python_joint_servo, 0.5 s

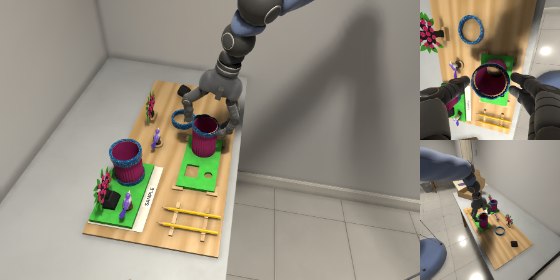R joints 115 33 -120 103 -61 10 -40, 831 -148 895, 18 10 -98, -92 -33 -20, 84, tips 0 -54 177, 15 52 178, -15 52 178. Torso joints 571. Base. Camera 569 408 1469, 28 -63 -72, -88 -47 7
arm.servo_j([2.016, 0.578, -2.088, 1.793, -1.068, 0.167, -0.707])
arm.gripper.move(0.084)
arm.move_thumb(0.000, -0.054, 0.177)
arm.move_index(0.015, 0.052, 0.178)
arm.move_middle(-0.015, 0.052, 0.178)
torso.move(0.571)
base.move(0.000, 0.000, 0.000)

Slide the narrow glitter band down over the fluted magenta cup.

arm.servo_j([2.019, 0.518, -2.099, 1.712, -1.137, 0.273, -0.737])
arm.gripper.move(0.079)
arm.move_thumb(0.000, -0.051, 0.177)
arm.move_index(0.015, 0.050, 0.178)
arm.move_middle(-0.015, 0.050, 0.178)
